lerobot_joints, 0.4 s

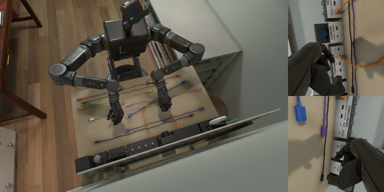R joints 119 46 -100 114 46 -79 20, 607 -237 83, 36 -64 -68, 82 56 -9, 21, tips 15 21 124, 15 70 125, 6 43 74, -10 40 66, -22 40 59. L joints 115 33 -97 112 38 -84 31, 613 137 84, 47 60 -66, -80 60 -2, 20, tips 17 -23 107, 17 -71 108, 7 -44 74, -10 -40 66, -21 -39 60. Torso joints 131. Base. Camera 897 -179 997, -39 18 -90, 30 95 6
{"right_j1.pos": 118.9, "right_j2.pos": 46.5, "right_j3.pos": -99.8, "right_j4.pos": 113.7, "right_j5.pos": 46.1, "right_j6.pos": -78.7, "right_j7.pos": 20.5, "right_grip.pos": 22, "right_thumb_x.pos": 14.8, "right_thumb_y.pos": 21.0, "right_thumb_z.pos": 124.3, "right_index_x.pos": 15.2, "right_index_y.pos": 70.0, "right_index_z.pos": 125.4, "right_middle_x.pos": 6.3, "right_middle_y.pos": 43.5, "right_middle_z.pos": 74.2, "right_ring_x.pos": -10.0, "right_ring_y.pos": 40.0, "right_ring_z.pos": 66.0, "right_little_x.pos": -21.7, "right_little_y.pos": 39.6, "right_little_z.pos": 59.1, "left_j1.pos": 114.7, "left_j2.pos": 32.7, "left_j3.pos": -97.1, "left_j4.pos": 112.1, "left_j5.pos": 37.9, "left_j6.pos": -84.4, "left_j7.pos": 30.6, "left_grip.pos": 21, "left_thumb_x.pos": 16.6, "left_thumb_y.pos": -22.8, "left_thumb_z.pos": 106.5, "left_index_x.pos": 16.7, "left_index_y.pos": -71.4, "left_index_z.pos": 107.9, "left_middle_x.pos": 6.6, "left_middle_y.pos": -43.7, "left_middle_z.pos": 74.0, "left_ring_x.pos": -10.0, "left_ring_y.pos": -40.1, "left_ring_z.pos": 66.2, "left_little_x.pos": -21.0, "left_little_y.pos": -39.0, "left_little_z.pos": 59.6, "t1.pos": 131.1, "forward.pos": 0.0, "left.pos": 0.0, "turn_left.pos": 0.0}

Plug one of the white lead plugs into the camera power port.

{"right_j1.pos": 118.6, "right_j2.pos": 50.5, "right_j3.pos": -101.0, "right_j4.pos": 119.0, "right_j5.pos": 41.5, "right_j6.pos": -93.7, "right_j7.pos": 32.2, "right_grip.pos": 8, "right_thumb_x.pos": 15.0, "right_thumb_y.pos": 26.5, "right_thumb_z.pos": 124.3, "right_index_x.pos": 15.2, "right_index_y.pos": 67.2, "right_index_z.pos": 125.4, "right_middle_x.pos": 5.4, "right_middle_y.pos": 43.5, "right_middle_z.pos": 74.2, "right_ring_x.pos": -10.0, "right_ring_y.pos": 41.0, "right_ring_z.pos": 66.0, "right_little_x.pos": -20.7, "right_little_y.pos": 38.6, "right_little_z.pos": 60.0, "left_j1.pos": 114.7, "left_j2.pos": 22.9, "left_j3.pos": -96.7, "left_j4.pos": 108.8, "left_j5.pos": 42.6, "left_j6.pos": -104.9, "left_j7.pos": 44.6, "left_grip.pos": 19, "left_thumb_x.pos": 16.2, "left_thumb_y.pos": -21.1, "left_thumb_z.pos": 106.8, "left_index_x.pos": 17.2, "left_index_y.pos": -66.7, "left_index_z.pos": 108.0, "left_middle_x.pos": 6.6, "left_middle_y.pos": -43.7, "left_middle_z.pos": 74.0, "left_ring_x.pos": -10.0, "left_ring_y.pos": -41.1, "left_ring_z.pos": 66.2, "left_little_x.pos": -22.0, "left_little_y.pos": -39.1, "left_little_z.pos": 59.6, "t1.pos": 129.4, "forward.pos": 0.2, "left.pos": 0.0, "turn_left.pos": 0.0}
